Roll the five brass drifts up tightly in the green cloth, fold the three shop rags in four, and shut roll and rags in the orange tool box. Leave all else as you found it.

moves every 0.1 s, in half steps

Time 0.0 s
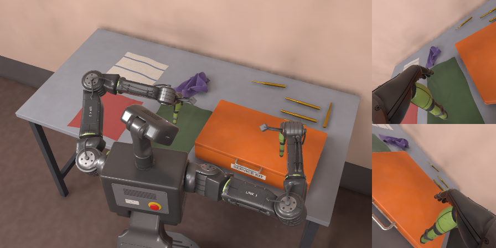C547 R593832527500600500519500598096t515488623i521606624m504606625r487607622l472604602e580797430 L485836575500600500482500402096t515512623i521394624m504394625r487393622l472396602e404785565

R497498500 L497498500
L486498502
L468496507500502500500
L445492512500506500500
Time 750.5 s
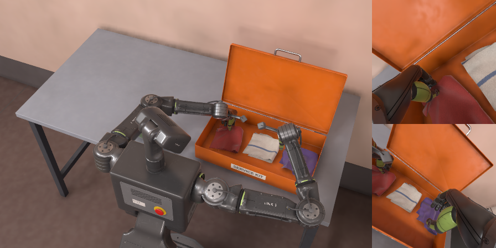C547 R595839532499600504539497592030t515524624i521569625m504569625r487570621l472572609e599813436 L547877590503600498459500409000t515460625i520446627m504448626r487453621l472451610e457823568

L508520523516500492500e505524496
L506514519515500493500e503526495
L505510513512500494500e503522495
L501506508509500494500e502520497
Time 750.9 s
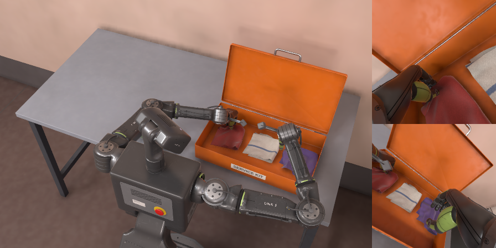C547 R595839532499600504539497592030t515524624i521569625m504569625r487570621l472572609e599814436 L549881595508599509460511409000t515460625i520446627m504448626r487453621l472451610e458828567

L499502504
hold
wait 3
L497498500
L494498501
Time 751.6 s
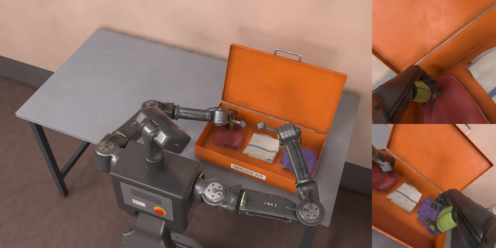C547 R595840532499600504539497592030t515524624i521569625m504569625r487570621l472572609e599814436 L549882596509599511460514409000t515460625i520446627m504448626r487453621l472451610e457829567

hold
L496498499
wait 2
Lt502480492i500513495m501506497r500499501l500499500
Lt501491496i500504498m500498499r500492501l498492501
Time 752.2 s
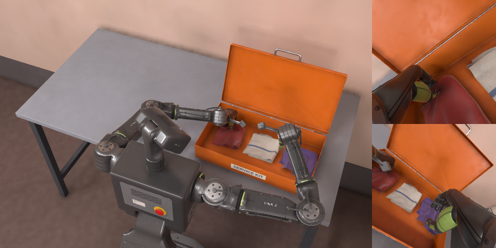C547 R595840532499600504539497592030t515524624i521569625m504569625r487570622l472572609e599814436 L549882596509599511460514409000t516460625i521446627m504448626r487452622l472450610e457829568

Lt500507499i500489500m500488500r499482502l499484501
Lt499515500i500485500m500484500r500481500l500482500
Lt499518501i500483500m500486500l501488499
Lt500512501i500492499r501493499l501494499
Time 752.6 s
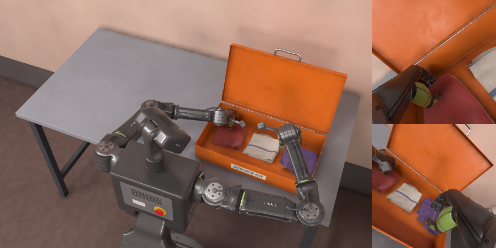C547 R595840532499600504539497592030t515524624i521569625m504569625r487570621l472572609e599813436 L549882596509599511460514409028t515474625i521430626m504432625r487433622l472432610e457829568

Lt500504500i500498499m500498500l501495499
hold
Li500501500
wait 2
L496496499
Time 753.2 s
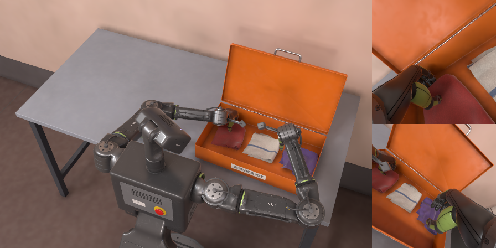C547 R595839532499600504539497592030t515524624i521569625m504569625r487570622l472572609e599814436 L549882596509599511460514409030t515476624i521431626m504431626r488430622l473428609e457829568

hold
L497496500
L498496499
hold
L498494499
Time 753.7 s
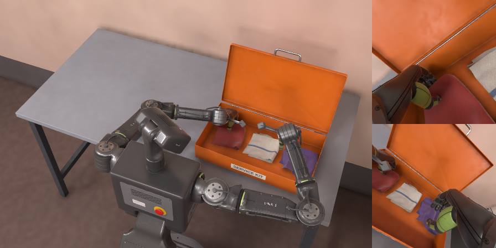C547 R595840532499600504539497592030t515524624i521569625m504569625r487570621l472572609e599814436 L548882596509599511460514409030t515476624i521431626m504431626r488430622l473428609e457829568

hold
hold
hold
L497496498
hold
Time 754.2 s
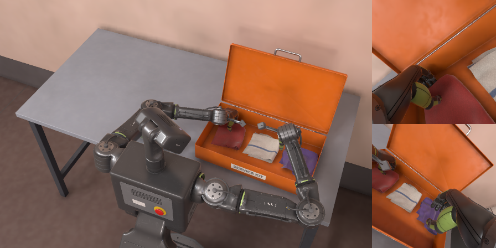C547 R595840532499600504539497592030t515524624i521569625m504569625r487570621l472572609e599814436 L548881596509599511460514409030t515476624i521431626m504431626r488430622l473428609e457829568

hold
hold
L499488502
L500476503
L500464503499500502500
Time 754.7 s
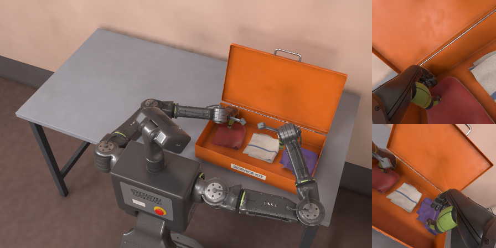C547 R595840532499600504539497592030t515524624i521569625m504569625r487570621l472572609e599814436 L549878597509599511460513409030t515476624i521431626m504431626r488430622l473428609e457828568

L499458502
L497454500497500500500
L495454497496500502500
L492454494496500502500
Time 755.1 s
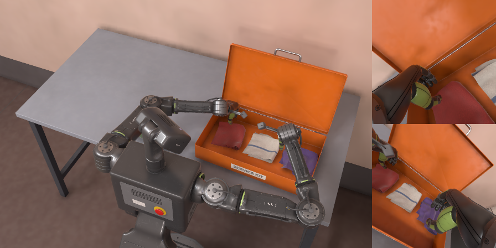C547 R595839532499600504539497592030t515524624i521569625m504569625r487570621l472572609e599814436 L548869597508599509460511409030t515476624i521431626m504431626r488430622l473428609e457823568

L489456488496500502500
L486456485496500502500
L483456483494500501500e494472505
L483462483
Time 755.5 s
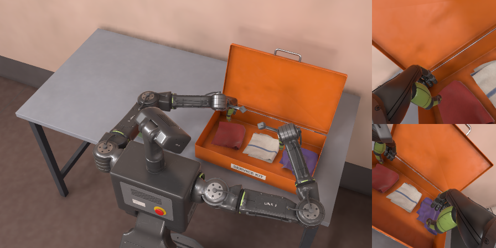C547 R595839532499600504539497592030t515524624i521569625m504569625r487570621l472572609e599813436 L546860593507600505460507409030t515476624i521431626m504431626r488430622l473428609e455818569

L484470484496500502500
L486476485
L488482489
L492490494
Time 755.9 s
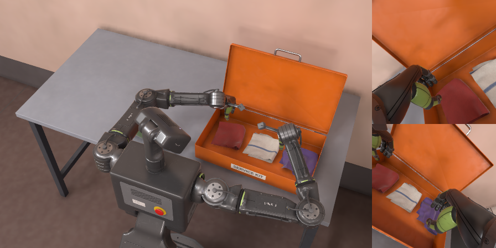C547 R595840532499600504539497592030t515524624i521569625m504569625r487570621l472572609e599813436 L543856591506600504460506409030t515476624i521431626m504431626r488430622l473428609e453816570

hold
hold
L498498499
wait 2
R486498502t500487500i500512500m500513500r500512500l500512500 L480492498t500511500i500489500m500488500r500488500l500489500
